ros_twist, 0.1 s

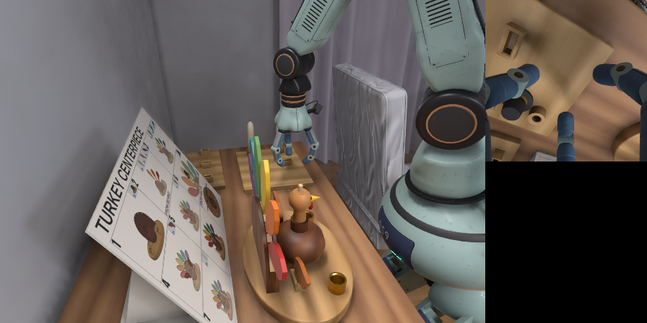R 232 -198 74, 0 0 -100, 0 100 0, 57, tips 0 -36 147, 31 18 147, -32 18 146. Base. Camera 427 559 481, -7 -88 -47, -99 11 -6

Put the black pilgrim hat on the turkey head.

twist: {linear: {x: 0.095, y: -0.031, z: 0.005}, angular: {x: -0.22, y: -0.02, z: -0.61}}
gripper: {position: 0.057}
thumb: {thumb_x: 0.000, thumb_y: 0.000, thumb_z: 0.000}
index: {index_x: 0.000, index_y: 0.000, index_z: 0.000}
middle: {middle_x: 0.000, middle_y: 0.000, middle_z: 0.000}
cmd_vel: {linear: {x: 0.000, y: 0.000}, angular: {z: 0.00}}
